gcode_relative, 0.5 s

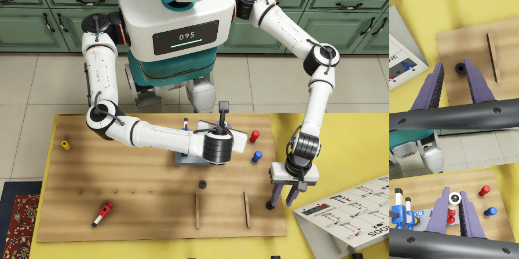R 412 32 254, -50 35 -79, 57 82 0, 17. L 656 159 105, 32 -13 -94, -35 -94 1, 38. Base. Camera 766 -221 1103, -39 18 -90, 32 95 5

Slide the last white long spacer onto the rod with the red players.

T1 G91 G1 X-0.3 Y0.2 Z-55.9 A0.0 B0.2 C0.1 S36.4
